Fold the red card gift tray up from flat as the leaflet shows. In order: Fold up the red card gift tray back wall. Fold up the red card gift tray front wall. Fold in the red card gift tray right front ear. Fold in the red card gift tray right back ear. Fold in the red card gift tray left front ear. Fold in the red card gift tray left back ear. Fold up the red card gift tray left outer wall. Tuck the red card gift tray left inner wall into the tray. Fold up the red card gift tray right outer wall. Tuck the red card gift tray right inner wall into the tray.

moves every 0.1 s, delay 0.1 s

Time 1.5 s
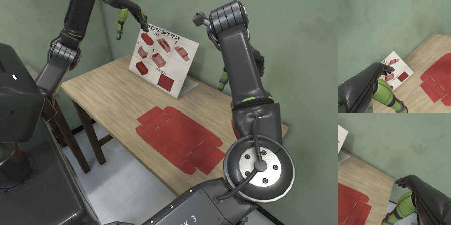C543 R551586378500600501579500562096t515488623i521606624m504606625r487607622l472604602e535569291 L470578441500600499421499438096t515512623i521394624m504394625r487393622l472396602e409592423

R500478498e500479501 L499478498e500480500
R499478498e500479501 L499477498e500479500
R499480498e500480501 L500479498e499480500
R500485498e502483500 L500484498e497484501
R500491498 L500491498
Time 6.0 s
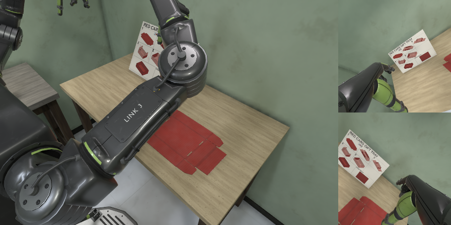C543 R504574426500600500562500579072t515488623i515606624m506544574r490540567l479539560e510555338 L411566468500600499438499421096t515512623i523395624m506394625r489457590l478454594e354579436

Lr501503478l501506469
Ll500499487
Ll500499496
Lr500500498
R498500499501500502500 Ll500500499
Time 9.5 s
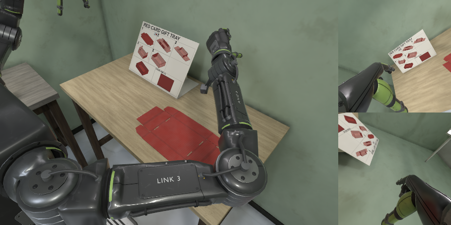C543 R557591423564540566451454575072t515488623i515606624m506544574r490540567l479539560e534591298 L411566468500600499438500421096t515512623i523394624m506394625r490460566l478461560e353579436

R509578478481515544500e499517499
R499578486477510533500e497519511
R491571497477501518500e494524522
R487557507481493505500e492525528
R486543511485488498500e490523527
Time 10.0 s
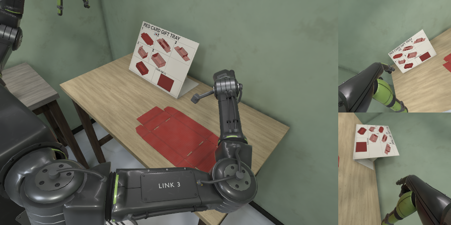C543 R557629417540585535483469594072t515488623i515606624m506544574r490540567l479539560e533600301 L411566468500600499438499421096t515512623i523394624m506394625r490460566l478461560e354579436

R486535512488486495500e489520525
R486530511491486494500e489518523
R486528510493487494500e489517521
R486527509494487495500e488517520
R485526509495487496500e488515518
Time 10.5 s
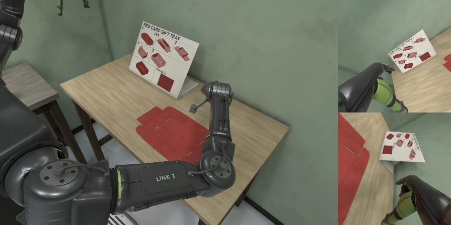C543 R549649424540587529456491589072t515488623i515606624m506544574r490540567l479539560e526612316 L411566468500600499438499421096t515512623i523394624m506394625r490460566l478461560e354579436

R485523508496487496500e488514516
R486521506497488497500e489513514
R486519505498490498500e489512512
R487517504498491498500e490510511
R488515503499492498500e491509509
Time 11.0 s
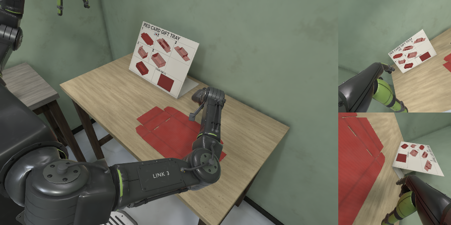C543 R541661428538587532438498578072t515488623i515606624m506544574r490540567l479539560e521619322 L411566468500600499438499421096t515512623i523394624m506394625r490460566l478461560e354579436

R490512502499494499500e492507508
R492509501499495500500
R494507500499496500500
R496503500500497500500
R497500499
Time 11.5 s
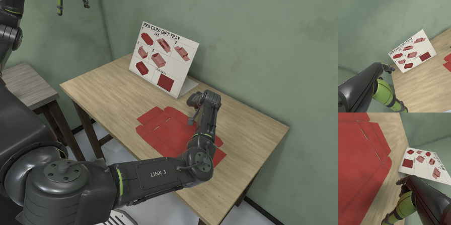C543 R537666429536587534431500572072t515488623i515606624m506544574r490540567l479539560e518621325 L410567468500600499438499421096t515512623i523394624m506394625r490460566l478461560e354579436

hold
R500499498
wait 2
R500499499
L502502496500502500500t500495501i500507501m500506500
L514517483501509500500t500488501i500515501m500512500e488507498
L527535469503517500500t500488501i501514501m500512500e476509495
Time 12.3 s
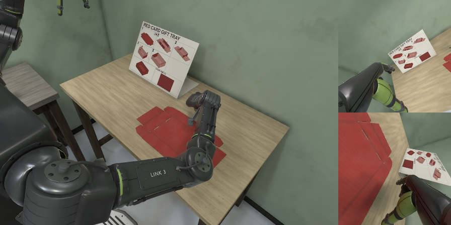C543 R537666429536587535431500572072t515488623i515606624m506544574r490540567l479539560e518621325 L411567468500600499437499422096t515511623i523397625m506395625r490460566l478461560e354579436

L532545461503521501500t500487500i501511500m500512500e478512495
L533547459502523501500t500488500i500511500m500512500e489519498
L534546460501523500500t500488500i500509500m500512500e497521499
L534546461501523500500t500494500i500502500m500503500l501500499e505523501
L534546461502523500500t501480498i499509499m500509498r500500498l501499498e512527502
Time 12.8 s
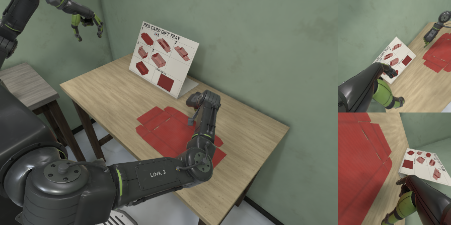C543 R537666429536587535431500572072t515488623i515606624m506544574r490540567l479539560e518621325 L427589450499600504414501450058t515490624i524418626m506416625r490460566l478461560e346587434

L534546460502522500500t500495500i500504500m500504500r500500499l501500500
L533546460502522500500t501481497i499511499m500512498r500499498l500500499
L533546461503522500500t499508501i500497500m500498501r500500501l500500501
L533546461503523500500l500500501
L533545461502523500500
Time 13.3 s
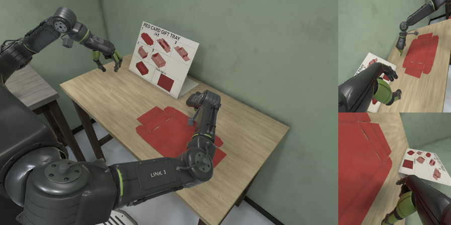C543 R537666429536587535431500572072t515488623i515606624m506544574r490540567l479539560e518621325 L447617428501600508400502493039t515478624i523425625m506424625r490460565l479461559e357604435

L532545461502522500500
L532545462502522500500
L532546462502522500500
L533546462503522500500
L532545462503522500500
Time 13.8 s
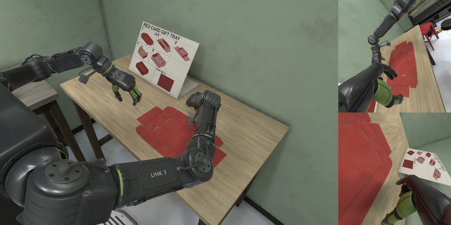C543 R537666429536587535431500572072t515488623i515606624m506544574r490540567l479539560e518621325 L465642408504599511406500534050t515486625i523421625m506421625r490460566l479461560e374618431

L530542464502520500500
L518526478501513500500
L505508492
L499499500
hold
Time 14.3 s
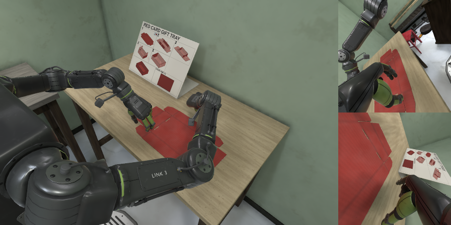C543 R537666429536587535431500572072t515488623i515606624m506544574r490540567l479539560e518621325 L475657396506599512417498556050t515486625i523421625m506421625r490460566l479461560e383623428

R499501499
R499512496500501499500
R498524494
R498526494
R498519497
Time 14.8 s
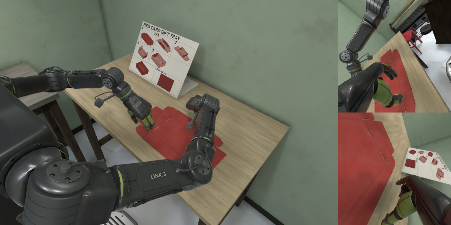C543 R537671428537587534431500573072t515488623i515606624m506544574r490540567l479539560e517624324 L475657396507599512417499556050t515486625i523421625m506421625r490460566l479461560e383623428

R498509499
hold
hold
Ri502500501
R498503497t502501501i503499501
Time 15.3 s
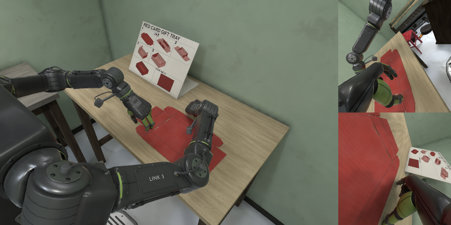C543 R537676427537586535431499573073t514487623i514606623m506544574r490540567l479539560e516626324 L475656396507599512417499556050t515486625i523421625m506421625r490460566l479461560e383623428

R493502492499501500500
R485500484
R475500475t503502501i504499501
R469500469
R466501467499499500500
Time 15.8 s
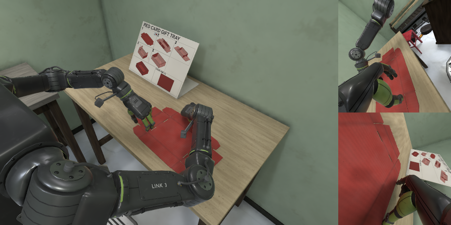C543 R528675419537586535432500573072t515488623i516606624m506544574r490540567l479539560e519629311 L475656396507599512417499556050t515486625i523421625m506421625r490460566l479461560e383623428

R466501468 L499499499
R468501470t502500500
R471498474t501507501i500494502
R483485485t500513501i499488502
R495472495499502501500t500513500i499488501
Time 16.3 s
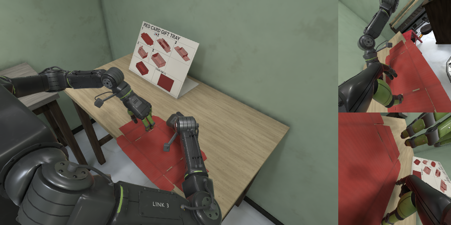C543 R514673405537586534432500573061t516496624i516599626m506544574r490540567l479539560e521631298 L475656396507599512417499556050t515486625i523421625m506421625r490460566l479461560e383624428

R502475499498511505500t499510496i499489496
R502489497495520508500t500510490i500490490
R501497496494524510500t501512484i501488483
R501499495495525510500t501511486i501490486
R500500494495525510500t499506498i500495499r500501499l500500499
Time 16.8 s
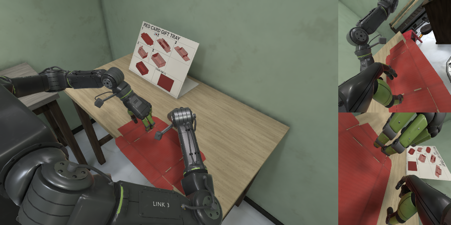C543 R515667403533593518456499590032t516514611i516579611m506544574r490540567l479539560e521631300 L475656396507599512417499556050t515486625i523421625m506421625r490460566l479461560e383623428

R501500494495524510500t500515496i501487497m500500497r500500497l500500498
R502500494495524509500t500504497i500499498m500499500r500500499l500500499
R502501495495525509500t501510493i501493494m500500499r500500498l500500499
R502501494495525510500t500493500i499505500m500500502r500500501l500500501
R502500494494524510500
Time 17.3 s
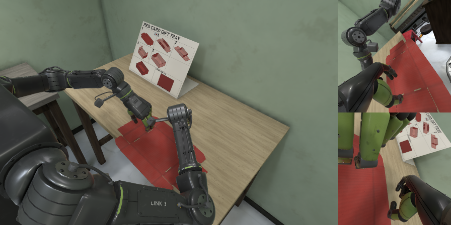C543 R516669400518598497500503600015t516527604i517570606m506543573r490540564l479539558e518635303 L475656396507599512417499556050t515486625i523421625m506421625r490460566l479461560e383623428

R502500494494524510500i499505501r500500502
R502500494495525510500e497500510
R503501493495525509500t500499500
R503500494495523508500
R501500496497514506500
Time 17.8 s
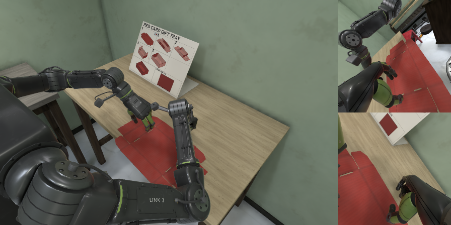C543 R517669395493598483545519587026t516519607i516575608m506544574r490540566l479539559e515636308 L475656396507599512417499556050t515486625i523421625m506421625r490460566l479461560e383623428

hold
hold
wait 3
R498498499
hold
hold
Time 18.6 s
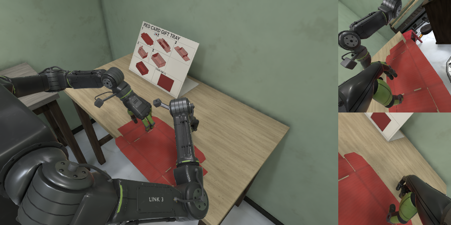C543 R517669395490598482548520585026t516519607i516575608m506544574r490540566l479539559e515636308 L475656396507599512417499556050t515486625i523421625m506421625r490460566l479461560e383623428

R499499500
hold
R500501500500501500500 L500501498
R503511498500503500500 L507513493500501500500
R505521498500504500500 L514526486500503500500
R504522498 L517533482500504500500
R500517498500501500500 L517532483500503500500t500502500i500497500m500498500
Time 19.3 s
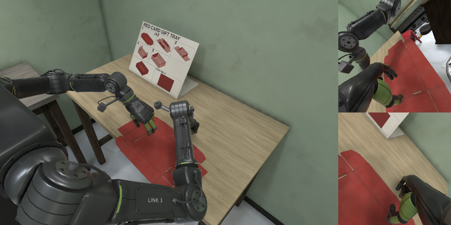C543 R518674395489598482551521583026t516519607i516575608m506544574r490540566l479539559e514638308 L478662393507599512418499557050t515486625i523421625m506421625r490460566l479461560e386626425

R499509498 L510525489
L503518496501501499500
L500515500
Ri499502502 L499513500
R498504498 L498510501
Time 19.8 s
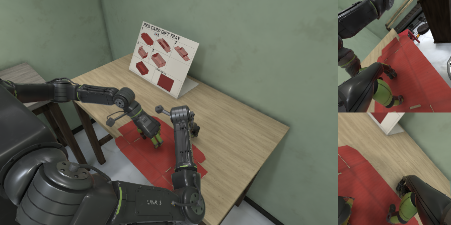C543 R518678395489598484552519583025t516519607i517574606m506544574r490540566l479539559e513639307 L484675388508599512420500560053t515487625i523420625m506419625r490460566l479461560e390632420

Ri499502502 Li501497501
hold
Ri499502503
R498504498 L498510501t500501499i501496501
R496504497i499503503 L498511501i501495501
R494504495 L497513502
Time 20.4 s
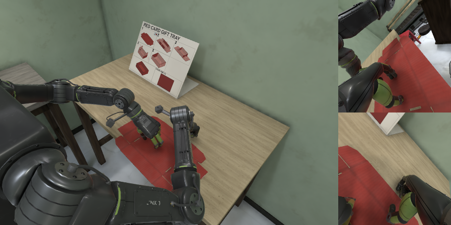C543 R518678395490598484552519583025t516519607i516575608m506544574r490540566l479539559e513639307 L484675388510599511420501560053t515488624i523421625m506419625r490460566l479461560e390633420

R492503493 L497513502i502493502
R492503493 Lt500500501
R493503494 Li502492502
R493502494i500500501 Li502491501
R494499494 Li501490501
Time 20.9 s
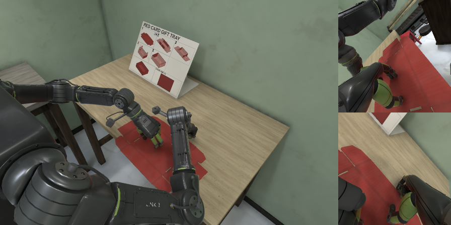C543 R516677393490598484552519583028t516519607i516579609m506544574r490540566l479539559e513640305 L484675388511599510420502560053t515488625i524422626m506419625r490460566l479461560e389633420

R494496495i501495500
R495492496i501492499 Li501489501
R494488496i502489498 Li501488500
R492485493i502487497 Lt500500499
R489484491i502486496 Li501487500
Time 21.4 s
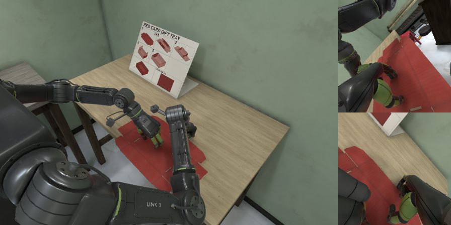C543 R514674391490598483553520583031t516518607i515584610m506544574r490540566l479539559e513639305 L484675388510599510420502560053t515488625i524422626m506419625r490460566l479461560e389633420

R485486487i503483495 Li501487500
R481490484i503482494
R478497481i503483495 Li501486500
R478503481 Lt500500501
R482506483i501496500 Li501486501
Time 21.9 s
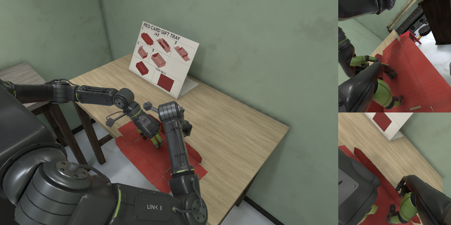C543 R507667385490598483552520583023t516518607i518568604m506544574r490540566l479539559e514640300 L484675388510599510420502560054t515488624i524420625m506419625r490460566l479461560e389633420

R484509484i500499501
R486514487i499501502
R490516490i499502502 Lt501501500i501486500
R494513494i499503502 Li501485500
R496512495i499504503 Lt501502500
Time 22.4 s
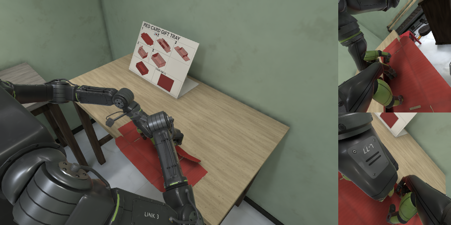C543 R500672379490598484552519583023t516519607i517569604m506544574r490540566l479539559e512643296 L484675388510599510420502560053t515487625i524420626m506419625r490460566l479461560e389633420

Ri499505505
R498507498i498506506
R502493502i498507507 Li501484500
R506478505i498508507
R506466505e511486516 Li502484499
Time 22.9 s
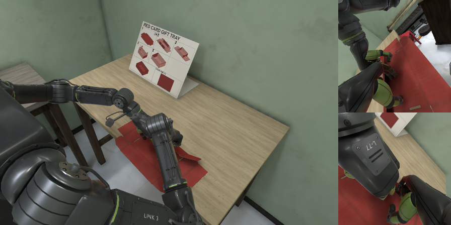C543 R500671378489598484552519583025t516519607i517572606m506544574r490540566l479539559e512642296 L483675388510599510420502560054t515488625i523420626m506419625r490460566l479461560e389633420

R503462501i499502501 Li502484499
R501475499i500499499 Li502484499
R500491499i501498498
Ri501497498 Li501484500
Ri500498498
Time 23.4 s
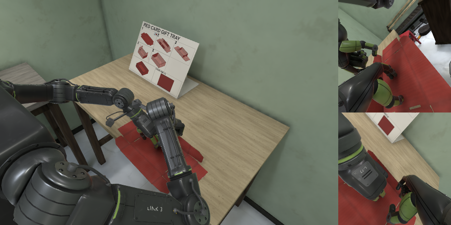C543 R501658379489598482552521583027t516518607i516577609m506544574r490540566l479539559e516638301 L483675388510599510420502560054t515488624i524419625m506419625r490460566l479461560e389632420

Ri500499499
Lt500502500
R502500500
R504501500 Li502483500
hold
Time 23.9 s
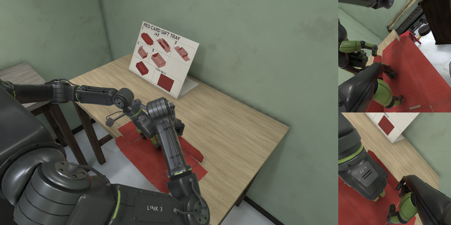C543 R501658379489598482552521583026t516519607i516575608m506544574r490540566l479539559e516638301 L483675388510599510420502560054t515488624i524419625m506419625r490460566l479461560e389632420

hold
Lt500499500
Lt500499500i501483499
Ri500501501
Rt501497505i500505507m499500506 Lt500499500
Rt503489514i502515515m499508527
Rt500478516i504524514m499535545
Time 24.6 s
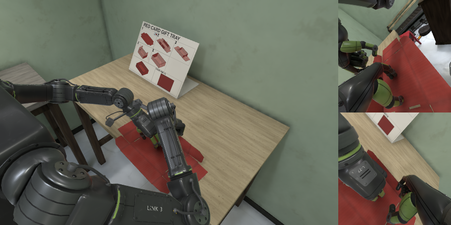C543 R501658379489598482552521583030t517516610i516579613m506543579r490540566l479539559e516638301 L483675389510599510420502560056t515489624i524418625m506419625r490460566l479461560e389632420

Rt498474510i504520508m501558540 Lt500498500
Rt500482502i503509502m501544521
Rt499492499i504504500m501526503
Rt499497499i503503499m500512499
hold
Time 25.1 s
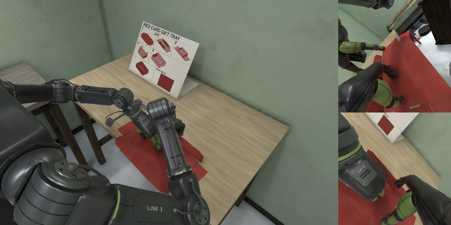C543 R501658379489598482552521583096t517489623i522604625m506598626r490540566l479539559e516638301 L483675389510599510420502560055t515489624i524418625m506419625r490460566l479461560e389632420

Rt499499500m500504500
Lt500498500
hold
hold
R496499492507491498500t500508502i501494500m500491500 Lt500497500
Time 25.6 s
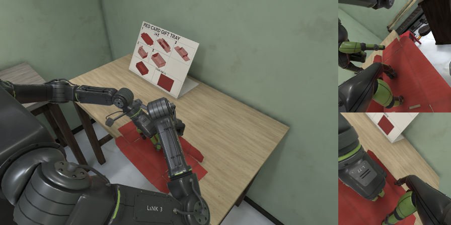C543 R501658379489598482552521583096t515487623i523602626m506607625r490540566l479539559e516638301 L483675389510599510420502560055t515489624i524418625m506419625r490460566l479461560e389632420

R491499484514481496500t500512502i501491500m500488500
R489499478517477495500t500512501i500491500m500488500 Li502484499
R490499478518477495500t500511500i500491499m500488500
R489501479518477495500t500508500i500497500m500495500
R488502478518478496500t500503500i500496500m500495500 Lt501498500
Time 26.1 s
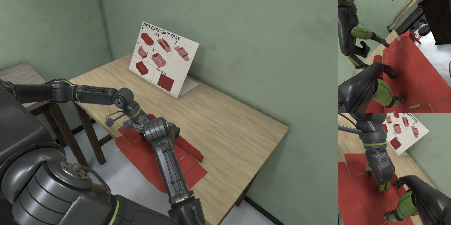C543 R497658372499600503524497597074t515502625i524590626m506591625r490540566l479539559e517636279 L483675389510599510420502560055t515488624i524418625m506419625r490460566l479461560e389632420

R486505474520482499500t500502500m500498500
R483508472522486501500t500498500i500500499m500499500
R482509472522489502500t500509500i500497500m500495500r500500499e490460447
R483508474520490502500t500499500i500499500m500499500r500501500e491464461 Li501484499e503500499
R483509476519489503500t500506499i500496500m500496499r500500499
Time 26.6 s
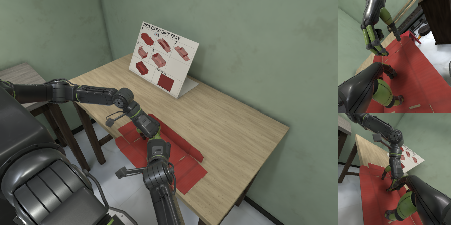C543 R488660359495590543493457590061t515509625i524586625m506585625r490540566l479539559e513616243 L483675389510599510420502560054t515488624i524418625m506419625r490460566l479461560e389632421

R482514476519488503500t500497499i500501500m500502500r500500501 Lt501499500
R484519475519489503500
R492528484512493502500
R500534496505497501500 Li502485500
R508525508
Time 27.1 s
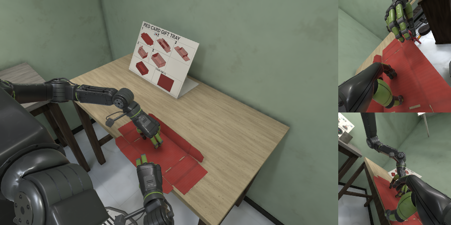C543 R480670349483574565481433572064t515507624i524586625m506586625r490540567l479539559e502620235 L483675388510599511420501560055t515488624i523418625m506419625r490460566l479461560e389632421

R514509513r500500499
R513491511
R509479506
R508473507
R510474510 Lt501500500
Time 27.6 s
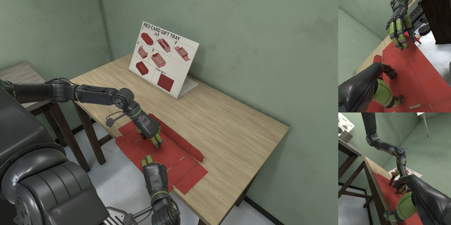C543 R485669353483574565481433572067t516504624i524586625m506586625r490540566l479539559e507618238 L484675388510599511420502560054t515487624i523417625m506419625r490460566l479461560e389632421

R515478514t498504501 Li502486500
R519483517t498505501 Lt501501500
R522491520t498506501 Li502487500
R523499521t497506500
R521509519t497507500 Lt501502500i503488500
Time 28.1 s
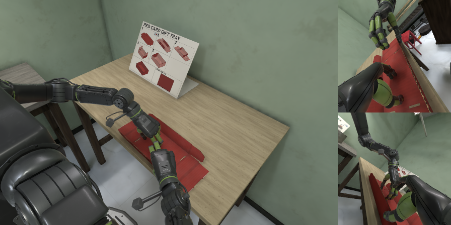C543 R492660360482574565481433572068t517504625i524586625m506586625r490540566l479539559e514614243 L484675388510599511420502560054t515487624i523417625m506419625r490460566l479461560e389632421

R517517515t496507500 Lt500502500
R510517509t495506500
R505513504t494503500 Li503489500
R502512503t491501500
R502509503t490498500
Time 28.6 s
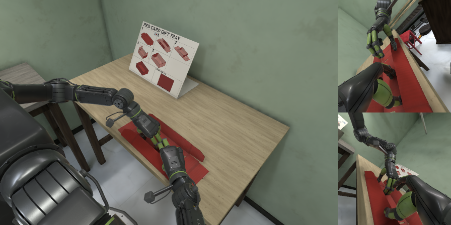C543 R498664365482574564481433572059t519512624i524586625m506586625r490540566l479539559e517616249 L484675388511599511420502560056t516489624i523417626m506419625r490460566l479461560e389632421

R500493498501497500500t490496500 Lt499500500i504489500
R498475489501493500500t490494500
R494470478498491499500t492494499 Lt499499500i504490500
R491478469495491498500t496496499
R488492462491492496500t500497500
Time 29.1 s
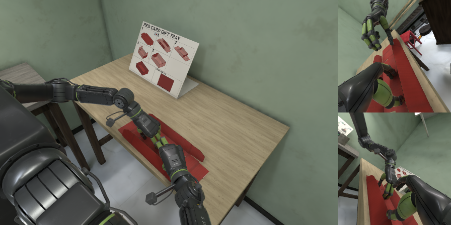C543 R496655358478577560473436572064t509507624i524586625m506586625r490540566l479539559e520599245 L484675389511599510420502560056t515488624i525417626m506419625r490460566l479461560e389632421

R487502459488494495500t505499500 Li502491500
R491504472491496497500t506501500
R497502489t505501500
Lt501500500
Li502492500
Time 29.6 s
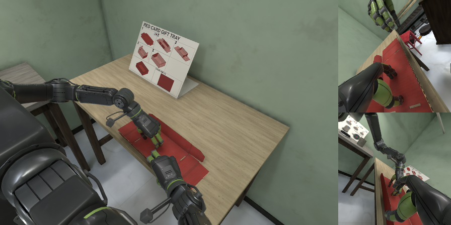C543 R492656344478585548465447577065t514507624i524586625m506586625r490540566l479539559e520584244 L484675389511599510420502560055t514488624i524417626m506419625r490460566l479461560e389632421

hold
hold
R500500501
R499500501
hold
Li502492500
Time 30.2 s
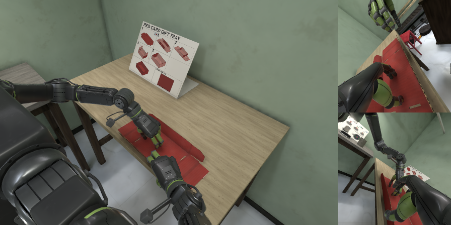C543 R491656344478585548465447577065t515507624i524586625m506586625r490540566l479539559e520584244 L484675388511599510420502560056t514488624i524417625m506419625r490460566l479461560e389632421

Li502493501
hold
R505506499504496501500
R514520494510489505500
R519525497511486507500 Li502493500
R519516513
R517504531501497501500
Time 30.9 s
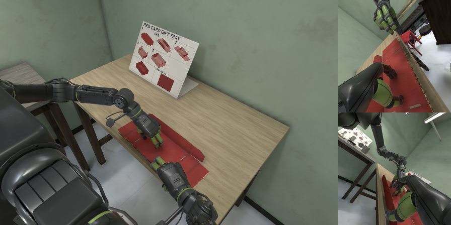C543 R497663343465577554458436564065t515507624i524586625m506586625r490540566l479539559e519601244 L484675388511599510420502560055t515488624i524418625m506419625r490460566l479461560e389632421

R515498538
R509498539
R497500538
R484504533
R472507524
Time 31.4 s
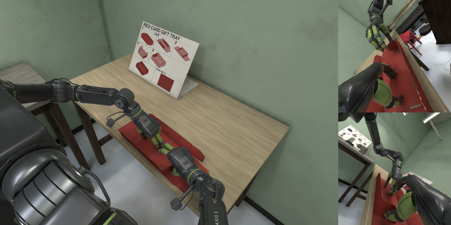C543 R500663363464577553458436564065t516506624i524586625m506586625r490540566l479539559e520617256 L484675388510599511420502560055t515488624i524418625m506419625r490460566l479461560e389632421

R470507514t499501500
R479505505
R499499499
R526490495
R546488490 Lt500499501
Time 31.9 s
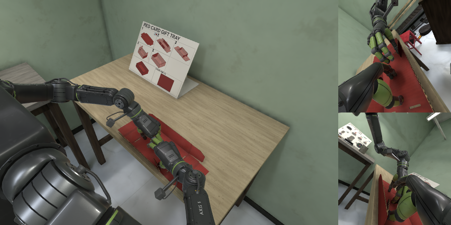C543 R492665367464577554458436564065t514507624i524586625m506586625r490540566l479539559e520619257 L484675388510599511420502560055t515488624i524418625m506419625r490460566l479461560e389632421

R551495482 Li502494501
R552501481t501500500
R556502492
R557501507
R552501519 Lt500499499
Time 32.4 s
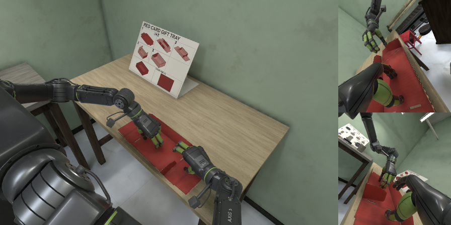C543 R521663361464576554458435563065t515507624i524586625m506586625r490540566l479539559e522618260 L484675388510599511420502560055t515488625i524418625m506419625r490460566l479461560e389632421

R540501528
R523501535
R503500532 Li501493501
R482498518 Lt500501500
R467497504
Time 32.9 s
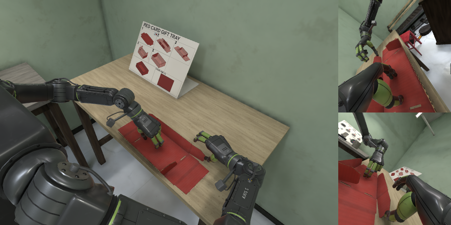C543 R534663375464577554458436564070t515502624i524586625m506586625r490540566l479539559e525623276 L484675388511599510420502560054t515487624i523419626m506419625r490460566l479461560e389632421

R459497495t500506501
R461498495t500502500
R463501505 Li503492500
R468504519t500499500
R477507530t500499500
